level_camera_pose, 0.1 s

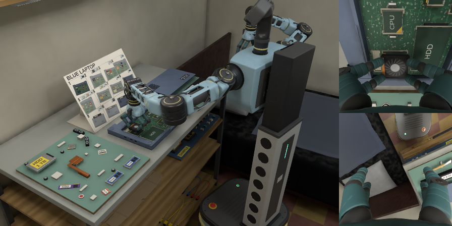R 439 697 1747, 0 100 0, -85 0 -53, 112, tips 19 -66 131, 19 66 131, -19 66 131, -19 -66 131. L -160 884 1279, 0 100 -1, 85 0 -52, 39, tips 19 27 112, 19 -28 113, -19 -28 113, -19 27 112. Base. Camera 1740, 0 53 85, 100 0 0
R610674687500600500415500447112t500500500i500500500m500500500r500500500 L460721570500600499585500448039t500500500i500500500m500500500r500500500 B500500500

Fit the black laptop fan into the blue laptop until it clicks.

L460721570500600500586500448024t500490495i500515493m500515493r500485492
